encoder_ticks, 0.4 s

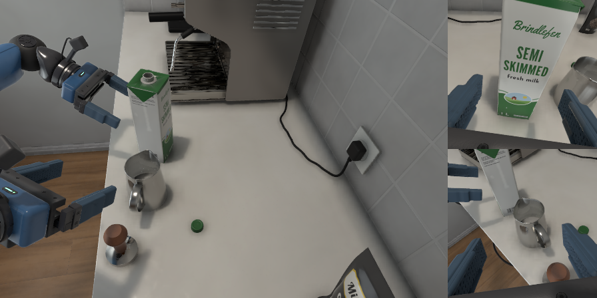R joints -35 -3 122 -11 -63 -169, 511 42 194, 77 34 -54, 40 -92 0, 94. L joints 22 27 64 65 -78 97, 679 240 131, 53 -74 -41, -82 -58 0, 94. Torso joints 818. Camera 486 -270 565, 50 46 -73, 75 -65 10
1649,2019,3431,1925,1337,126,94,2293,2358,2778,2787,1161,3150,94,818

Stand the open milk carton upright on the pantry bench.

1649,2019,3431,1925,1337,126,94,2317,2347,2813,2788,1129,3162,94,818
